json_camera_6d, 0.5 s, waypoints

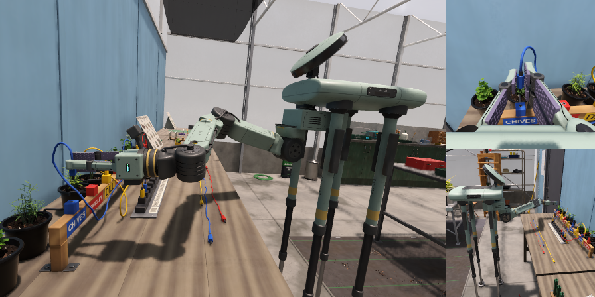R -318 33 501, -100 0 -7, -7 -16 98, 12. Base. Camera 1174, 8 -98 -16
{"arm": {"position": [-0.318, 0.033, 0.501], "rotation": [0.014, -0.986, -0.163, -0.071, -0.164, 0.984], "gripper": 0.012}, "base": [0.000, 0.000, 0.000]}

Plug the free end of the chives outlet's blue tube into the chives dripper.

{"arm": {"position": [-0.325, 0.073, 0.508], "rotation": [0.033, -0.987, -0.156, -0.086, -0.158, 0.984], "gripper": 0.000}, "base": [0.000, 0.000, 0.000]}
